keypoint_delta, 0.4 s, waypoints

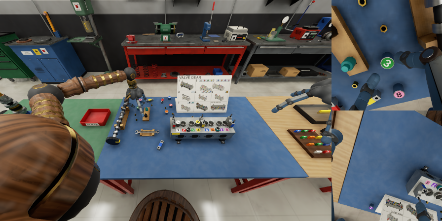R 640 389 340, 0 100 0, -94 0 35, 195, tips 0 -110 179, 146 0 157, 0 109 179, -146 0 157. L -236 640 680, 0 100 0, -90 0 -43, 46, tips 0 33 179, 146 0 157, 0 -33 179, -146 0 158. Base. Head 20 46. Camera 691, 0 72 69, 100 0 0

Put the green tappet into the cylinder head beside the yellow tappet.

Rt500500500i500500500r500500500 L500522500496500499504500502t500500500i500500500m500500500r501500500 B500500500
